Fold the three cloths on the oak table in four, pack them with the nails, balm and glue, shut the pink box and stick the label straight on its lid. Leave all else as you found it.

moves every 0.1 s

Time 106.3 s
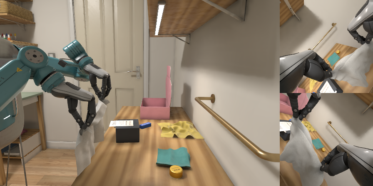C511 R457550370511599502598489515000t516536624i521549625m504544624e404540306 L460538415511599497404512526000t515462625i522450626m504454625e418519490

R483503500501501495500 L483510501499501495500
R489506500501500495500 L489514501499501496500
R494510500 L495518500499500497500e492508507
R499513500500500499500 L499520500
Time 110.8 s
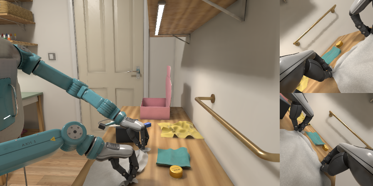C511 R492592367533594505593466514000t516536624i521549625m505543623e398550313 L502591412533594491409534525000t515462625i522450626m504455624e414540475

R502503500498500512500 L502503500503500512500
R503503500498500514500 L503502500504500513500
R503503500498500514500 L503502500504500514500
R502503500498500513500 L503502500504500513500
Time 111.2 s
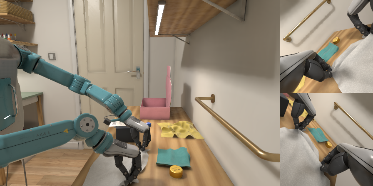C511 R493592367513599502598487514000t516537624i521549625m505543623e405545316 L502593412512599496404513526000t515461625i522450626m504455624e419534470

R501503500498500511500 L502502500503500510500
R501503499499500509500 L502501500502500508500
R500504499499499506500 L501501499502500506500
hold
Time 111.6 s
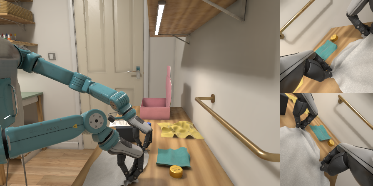C511 R493592367503600500599497515000t516537624i521549625m505543623e408541320 L502593412502600499404502527000t515461625i522450626m504454624e422530464

R499503499500500502500
hold
hold
R501503500500500500500t505539479i497474485m501491494 L502501500t506460477i496527485m502512493
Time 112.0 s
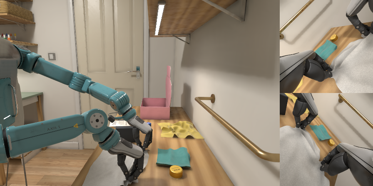C511 R493592367502600500599498515000t516537624i521549625m505543623e409541320 L502593412502600500404502527000t515461625i522450626m504454625e422530464

R503504500t503528487i498485492m500500498 L504501500t504472486i498517492m501503497
R504503500t500503497i500509500m499517502 L505501500t501498497i499494499m500487500
R504503500t499485500i500522500m500530504 L504501499t500516500i500479500m500475501
R504502500t499480501i499523500m500526503 L504500499t500520501i501478500m501478501
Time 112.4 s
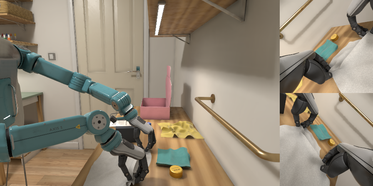C511 R494593367501600500599499515007t516536623i521559625m504558625e409540321 L504594412502600500404502527006t515463623i521443625m504442625e423530462

R504500501t499481502m501517501 L504499498t500519501i501482500m501483500
R504499501t500493501i500506500m500507500 L504500498t500508500i500493500m500493500
R504500502t500498500i501500500m500502500 L503500498t500502500i500499500m500498500
R504500501t500501500i500499500 L503500499
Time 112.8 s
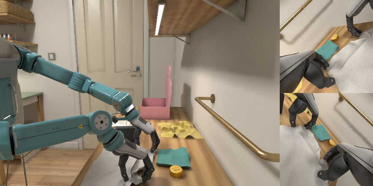C511 R496593368502600500599498515040t515519625i521574625m504574626e410539323 L505593412502600500404502527039t515480624i521426625m504426625e423529460

R503500501i500499500m500499500 L504500499
R504500500 L504500499
R504500501 L504500499
hold
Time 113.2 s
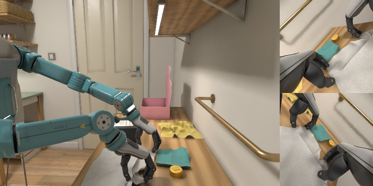C511 R497593368502600500599498515039t515520625i521573625m504574626e411539325 L507593411502600500404502527039t515480625i521427625m504427625e423529457

hold
hold
R500497500t500498500i500503500m500503500 L500496500t500502500i500497500m500497500
R500492500t500497500 L500492500
R500486500 L500487500t500502500
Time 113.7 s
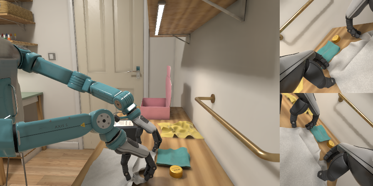C511 R497593368502600500599498515041t515519625i521575625m504575626e411538324 L507592411502600500404502527041t515481625i521425625m504425625e424528458

R500483500 L499483500
R499482499 L499481500
R498482497e503492491 L497481500500500501500e503490509
R497482495500500501500e503492490 L494482499e503490511
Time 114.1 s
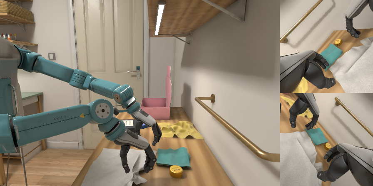C511 R497585367502600500599498515044t515517625i521576625m504576626e412536321 L506584411502600500404502527043t515482625i521424625m504424625e425525461

R496483494 L492483500
R495485493 L490485499
R494486492500500501500 L489486499500500501500
R494488492 L488488499
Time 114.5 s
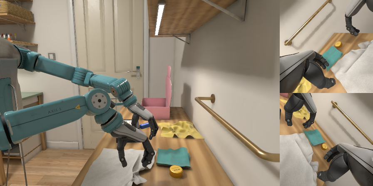C511 R495578364501600500599499515044t515517625i521576625m504576626e412534317 L502578411501600500404501527043t515482625i521424625m504424625e425523467

R494490493 L489490499
R496492494 L491493500
R497495496 L494495499
hold
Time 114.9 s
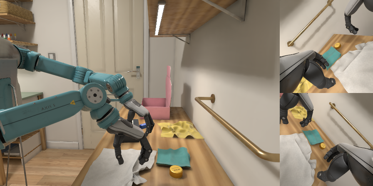C511 R493574362500600500599500515044t515517625i521576625m504576626e411534313 L498574410501600500404501527043t515482625i521424625m504424625e424522470

hold
R500500500 L500500500
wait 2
R502501501t500507500i500494500m500494500 L497501498
R504501502500499500500t500513500i500489500m500488500 L494502496
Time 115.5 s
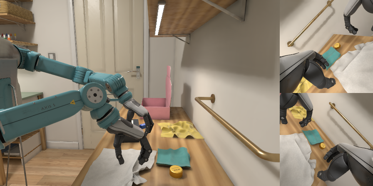C511 R493574362500600500599500515037t515521625i521573626m504573626e411534313 L497574410500600500404500527043t515482625i521424625m504424625e424522471

R506502503t500513500i500488500m500487500 L491505494
R507504503500498500500t500512500i500487500m500487500 L489506492
R507505504t501505499i500496499m500498499 L488507491500501500500
R508505504500498500500t502518494i499488496m500494497 L488507491
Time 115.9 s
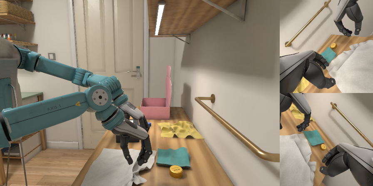C511 R496576364500600500599500517012t515534624i521560625m504561625e413533316 L493577406500600500404501528043t515482625i521424625m504424625e423524471

R508506503499498500500t500503500i500497500m500497500 L488508492500501500500
R507508504500498500500t501509497i500493498m500495499 L488509491
R506509503500498500500t502518491i499487494m500492497 L489510492500501500500
R506510503500498500500t500499500i500501500m500499500 L490510492
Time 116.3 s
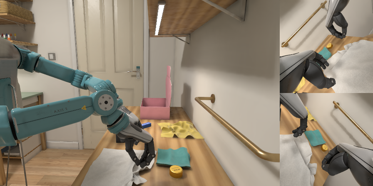C511 R499579365500600500598500520000t515545621i520553623m504553623e414532320 L488581403501600500404501529043t515482625i521424625m504424625e422527470

R506511503500497499500t500499501i500500501m500501501 L490511493500501499500
R505512503500497499500t500492503i501504502m500504502 L491513493
R504514502500497500500t500498501i500501500m500501500 L493514494
R503515501500498500500t500495502i500502501m500502501 L495515494500501500500e499504497
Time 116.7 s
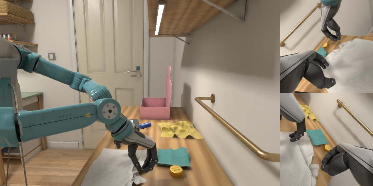C511 R501584366500600500597500524002t515539623i521556625m504556624e414533324 L485585401501600500404501529043t515482625i521424625m504424625e421530469

R502516501m500501501 L496515495
R501516501 L498513497
R500515501 L498512498
R500513500 L499511499
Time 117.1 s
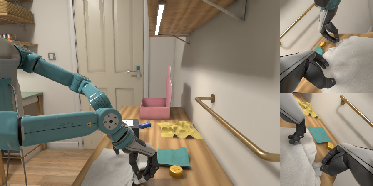C511 R501591366500600500597500525006t515536624i521557625m504558625e414534327 L484592399501600500405501530043t515482625i521424625m504424625e421532468

R500510500 L499508499
R500507500 L500506500
hold
hold
